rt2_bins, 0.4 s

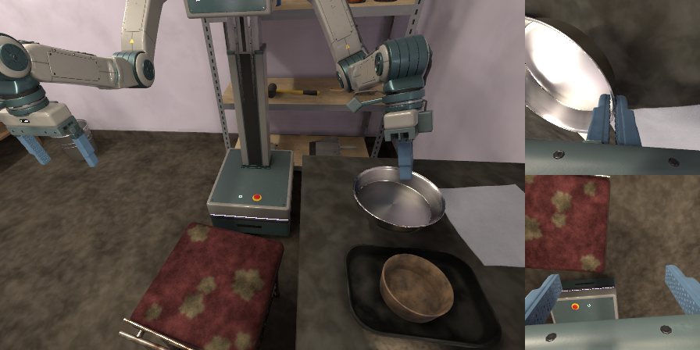R 724 -239 926, 0 0 -100, 0 -100 0, 110. L 686 467 898, 45 18 -87, -82 46 -33, 5. Camera 1094 258 1239, -74 -14 -66, -14 99 -6

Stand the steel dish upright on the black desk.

0 128 128 128 128 128 128 0 68 116 113 127 128 148 253
